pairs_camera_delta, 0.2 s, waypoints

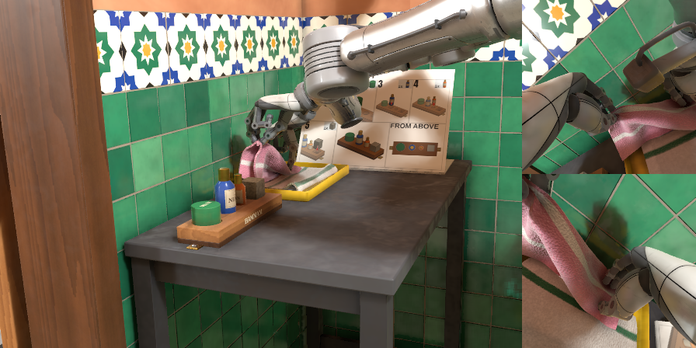R 51 -22 1579, 4 97 22, -90 -6 43, 31, tips 15 27 134, 25 75 135, 7 75 135, -11 43 72. L 4 -81 1422, -34 86 38, 83 47 -30, 1, tips 19 -50 132, 24 -68 136, 6 -67 135, -11 -46 60. Base. Camera 1186, -4 -97 -22

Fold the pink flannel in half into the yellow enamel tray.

R: position x=+0 y=+0 z=+0 grip=-6 thumb thumb_x=+1 thumb_y=+3 thumb_z=+0 index index_x=+0 index_y=-4 index_z=+0 middle middle_x=+0 middle_y=-4 middle_z=+0 ring ring_x=+0 ring_y=+0 ring_z=+0 | L: position x=+0 y=+0 z=+0 grip=-1 thumb thumb_x=+4 thumb_y=-31 thumb_z=-18 index index_x=-3 index_y=+22 index_z=-8 middle middle_x=+0 middle_y=+19 middle_z=-10 ring ring_x=+0 ring_y=+1 ring_z=+0 | base forward=+0 left=+0 turn_left=+0.0
